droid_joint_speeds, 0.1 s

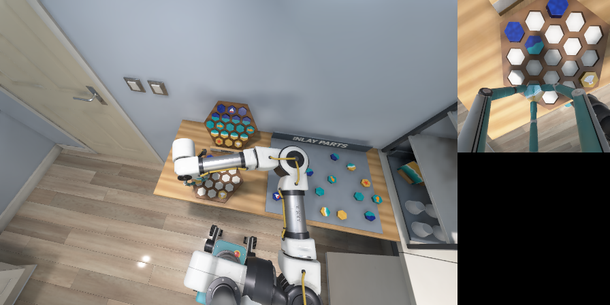R joints 108 -8 -86 106 102 -89 -102, 370 244 56, 0 0 -100, -81 -58 0, 35, tips 0 -24 199, 21 12 200, -21 12 200. Torso joints 275. Base. Camera 128 16 882, 46 12 -88, 26 -97 0

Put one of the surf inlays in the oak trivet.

[0.08, -0.01, -0.11, 0.02, 0.03, 0.13, 0.00, 0.88, 0.000, 0.000, 0.000, 0.000, 0.000, 0.000, 0.000, 0.000, 0.000, -0.015, 0.000, 0.000, 0.00]
